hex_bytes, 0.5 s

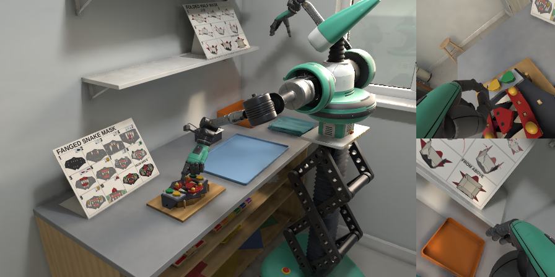R 405 257 2050, 0 100 0, -78 0 62, 96, tips 15 -12 123, 21 106 124, 4 106 125, -13 107 122, -28 104 102. L -73 719 1263, 0 100 1, 51 -1 86, 0, tips 33 -78 94, 29 -109 121, 6 -40 64, -10 -38 58, -22 -37 54. Base. Camera 827, -1 40 92, 100 2 0

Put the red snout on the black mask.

8008008008008008000008008008008008008008008008008008008008008008008467887F27FC8027CFFFF800800800800800800800800800800800800800800800800800800
